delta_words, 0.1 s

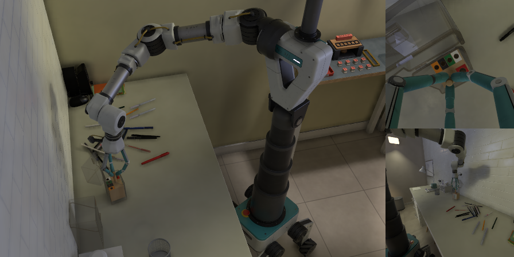R -309 1399 1095, -11 99 -6, 56 11 82, 7, tips 0 -8 200, 7 5 200, -11 7 200. Base. Camera 1554, 0 72 69, 100 0 0

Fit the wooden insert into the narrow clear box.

R left 1 down 13 away 1 tipaway 0 close 7t499509497i489495496m513490494 B500500500
